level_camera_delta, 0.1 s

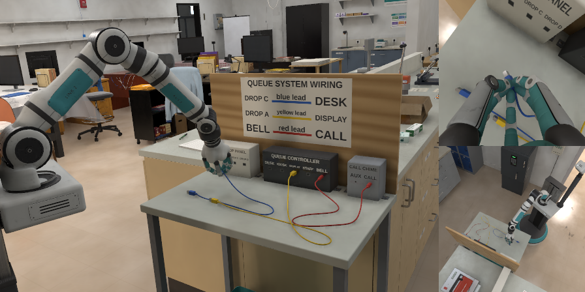R -31 522 1483, 14 88 45, 58 30 -76, 7, tips 0 -10 145, 12 -4 146, 9 9 145, -9 9 145, -12 -4 146. Base. Camera 1467, -2 28 96, 100 7 0

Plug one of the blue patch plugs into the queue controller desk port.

R513501499498510484493t500505498i489504494m492493494r508493495l512504493 B500500500
